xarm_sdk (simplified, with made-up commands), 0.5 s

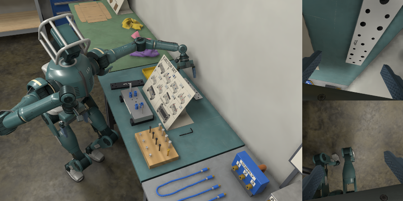R 384 -251 247, 0 0 -100, 0 -100 0, 110. L 497 623 89, 51 -27 -82, 47 88 0, 108. Base. Camera 1093 -653 1140, -42 60 -68, 79 61 5
right.set_servo_cartesian([383.8, -251.4, 246.7, -179.8, -0.1, 0.1])
right.set_gripper_position(850)
left.set_servo_cartesian([496.7, 622.7, 88.9, -179.7, 35.1, 152.2])
left.set_gripper_position(832)
base.move(0.0, 0.0, 0.0)

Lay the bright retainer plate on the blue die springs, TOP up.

right.set_servo_cartesian([383.7, -251.4, 246.8, -179.8, -0.1, 0.1])
left.set_servo_cartesian([521.0, 608.6, 33.9, -179.8, 35.1, 152.1])
base.move(0.1, -0.1, 0.0)
